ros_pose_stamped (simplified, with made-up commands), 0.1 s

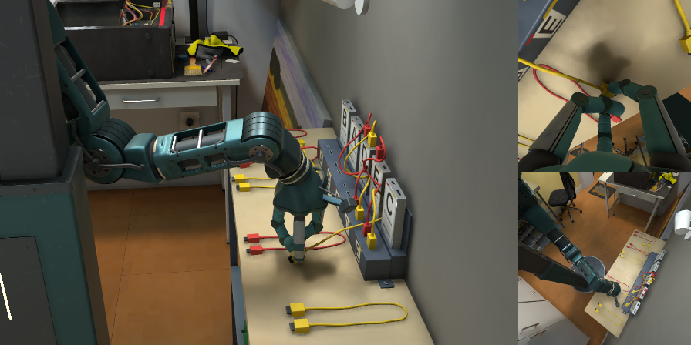R -15 -456 25, -3 -1 -100, -31 95 0, 16, tips 0 22 124, 13 8 150, -9 5 149. Base. Camera -929 -283 688, 87 -10 -48, -11 -99 0
pose: {position: {x: -0.0153, y: -0.4557, z: 0.0254}, orientation: {x: 0.159, y: -0.987, z: 0.002, w: 0.014}}
gripper: {position: 0.0155}
thumb: {thumb_x: 0.0000, thumb_y: 0.0222, thumb_z: 0.1244}
index: {index_x: 0.0133, index_y: 0.0077, index_z: 0.1500}
middle: {middle_x: -0.0092, middle_y: 0.0053, middle_z: 0.1491}
base: {forward: 0.0000, left: 0.0000, turn_left: 0.000}

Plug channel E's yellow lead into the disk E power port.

pose: {position: {x: -0.0153, y: -0.4558, z: 0.0255}, orientation: {x: 0.159, y: -0.987, z: 0.002, w: 0.014}}
gripper: {position: 0.0126}
thumb: {thumb_x: 0.0000, thumb_y: 0.0217, thumb_z: 0.1239}
index: {index_x: -0.0073, index_y: -0.0041, index_z: 0.1354}
middle: {middle_x: 0.0116, middle_y: -0.0066, middle_z: 0.1332}
base: {forward: 0.0001, left: 0.0000, turn_left: 0.000}
